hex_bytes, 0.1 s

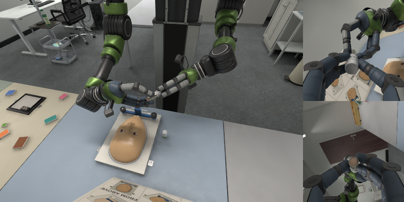R -22 328 331, 99 8 -14, -5 98 19, 9, tips 0 -14 145, 12 12 146, -12 13 146. L 17 329 354, -83 4 -56, -35 74 58, 10, tips 0 14 145, 12 -14 146, -12 -12 146. Base. Camera 1425, -3 72 69, 100 5 0

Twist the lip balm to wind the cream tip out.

800800800800800800FFF8008008008008008008008008008078018017FC7F35DAFFF800800800800800800800800800800800800
